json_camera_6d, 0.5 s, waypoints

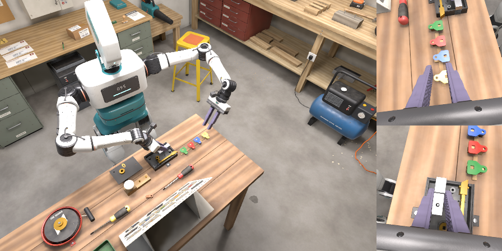R -140 124 1441, 40 28 87, 65 58 -49, 21. L 107 0 1452, -41 81 41, -65 -58 49, 27. Base. Camera 2103, 0 -64 -77
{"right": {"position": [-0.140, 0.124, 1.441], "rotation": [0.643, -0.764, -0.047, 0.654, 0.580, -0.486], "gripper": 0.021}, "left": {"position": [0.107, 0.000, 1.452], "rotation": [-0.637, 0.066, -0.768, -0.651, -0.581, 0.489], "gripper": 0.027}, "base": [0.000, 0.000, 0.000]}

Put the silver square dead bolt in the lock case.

{"right": {"position": [-0.140, 0.126, 1.444], "rotation": [0.642, -0.765, -0.046, 0.654, 0.579, -0.488], "gripper": 0.011}, "left": {"position": [0.107, 0.000, 1.452], "rotation": [-0.637, 0.066, -0.768, -0.651, -0.581, 0.489], "gripper": 0.027}, "base": [0.000, 0.000, 0.000]}
